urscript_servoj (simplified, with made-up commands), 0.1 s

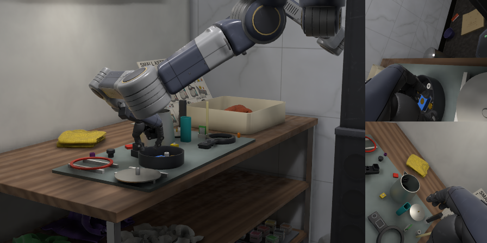R joints 76 78 -58 110 85 -87 6, 439 -299 331, 0 0 -100, 92 39 0, 96, tips 15 -12 123, 21 106 124, 4 106 125, -13 107 122, -28 104 102. L joints 47 60 -87 75 105 -79 -112, 458 122 83, 20 -24 -95, 64 77 -6, 13, tips 16 -27 124, 15 -66 126, 7 -44 74, -10 -40 66, -21 -39 59. Torso joints 673. Base. Camera -445 1311 456, 54 -82 -20, -83 -55 -1
right: servoj([1.3346, 1.3667, -1.0140, 1.9186, 1.4817, -1.5182, 0.1012])
right: rq_move(0)
right: set_thumb([0.015, -0.012, 0.123])
right: set_index([0.021, 0.106, 0.124])
right: set_middle([0.004, 0.106, 0.125])
right: set_ring([-0.013, 0.107, 0.122])
right: set_little([-0.028, 0.104, 0.102])
left: servoj([0.8167, 1.0522, -1.5245, 1.3152, 1.8252, -1.3789, -1.9628])
left: rq_move(220)
left: set_thumb([0.016, -0.027, 0.124])
left: set_index([0.015, -0.066, 0.126])
left: set_middle([0.007, -0.044, 0.074])
left: set_ring([-0.010, -0.040, 0.066])
left: set_little([-0.021, -0.039, 0.059])
set_torso([0.673])
set_base([0.000, 0.000, 0.0000])

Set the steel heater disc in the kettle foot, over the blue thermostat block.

left: servoj([0.8643, 1.1026, -1.5581, 1.3169, 1.8274, -1.4248, -1.8441])
left: set_thumb([0.016, -0.026, 0.124])
left: set_middle([0.007, -0.043, 0.074])
set_base([0.000, 0.000, 0.0002])
